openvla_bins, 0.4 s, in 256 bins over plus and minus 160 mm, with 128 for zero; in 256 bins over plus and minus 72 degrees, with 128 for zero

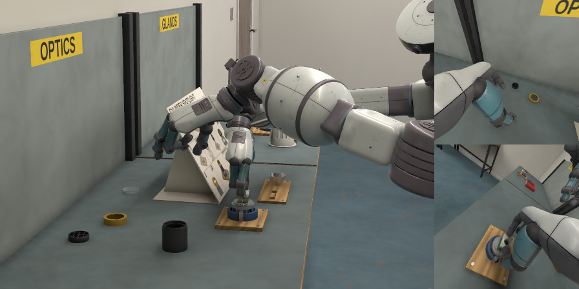R 63 126 1812, -1 98 22, -17 22 -96, 18, tips 24 31 134, 26 83 136, 9 56 79. L -88 14 1623, -27 71 65, 88 -9 47, 51, tips 21 -10 153, 21 -106 155, 9 -55 92. Base. Camera 600, 1 -97 -22

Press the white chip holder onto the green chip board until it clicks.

128 131 129 128 129 128 6 128 128 128 128 128 128 128 128 128 128 128 128 128 128 128 108 128 128 128 128 128 128 128 128 128 128 128 128
